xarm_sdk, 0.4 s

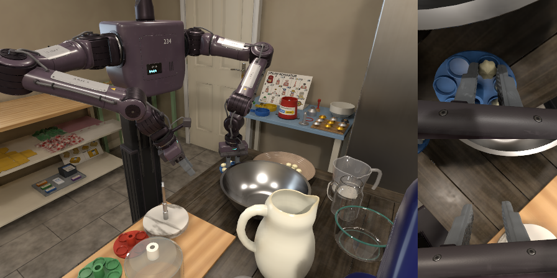R 437 -123 153, 26 46 -85, 87 -50 0, 35. L 404 133 27, 0 0 -100, -57 -82 0, 22. Base. Camera 1023 -602 618, -65 63 -43, 70 72 0
right.set_servo_cartesian([436.7, -122.7, 153.4, 180.0, -32.0, 60.3])
right.set_gripper_position(273)
left.set_servo_cartesian([404.0, 132.9, 27.0, -179.7, -0.1, -35.0])
left.set_gripper_position(171)
base.move(0.0, 0.0, 0.0)

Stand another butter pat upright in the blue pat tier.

right.set_servo_cartesian([436.5, -122.6, 153.5, 179.9, -32.0, 60.3])
left.set_servo_cartesian([403.8, 132.4, 22.4, -179.7, 0.0, -35.0])
left.set_gripper_position(210)
base.move(0.1, 0.0, 0.0)
